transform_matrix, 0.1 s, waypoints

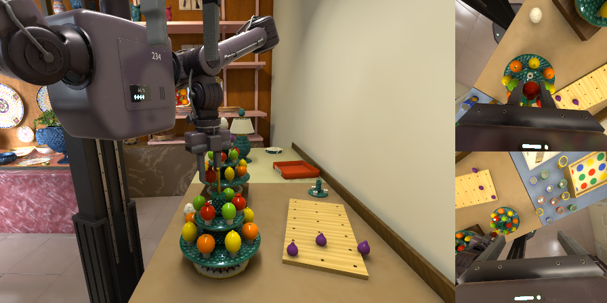R 393 -207 1352, 0 0 -100, 0 -100 0, 110. L 286 27 1079, 0 0 -100, 58 82 0, 32. Base. Camera 562 -474 1290, -39 89 -25, 92 40 -2
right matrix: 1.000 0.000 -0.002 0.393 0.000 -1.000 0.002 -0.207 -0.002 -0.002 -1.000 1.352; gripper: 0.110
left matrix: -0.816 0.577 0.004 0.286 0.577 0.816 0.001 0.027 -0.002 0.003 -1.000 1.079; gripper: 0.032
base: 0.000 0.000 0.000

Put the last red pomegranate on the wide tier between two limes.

right matrix: 1.000 0.000 -0.001 0.393 0.000 -1.000 0.001 -0.206 -0.001 -0.001 -1.000 1.352
left matrix: -0.817 0.577 0.001 0.283 0.577 0.817 -0.002 0.025 -0.002 -0.001 -1.000 1.076; gripper: 0.000
